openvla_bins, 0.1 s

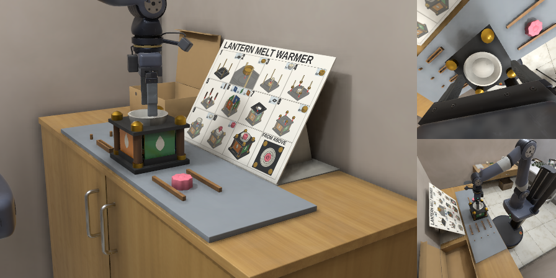R -135 -77 1179, -1 96 28, 23 28 -93, 108. Base. Camera 414, 1 -96 -29

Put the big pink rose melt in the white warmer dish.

137 132 110 128 126 128 159 128 128 128
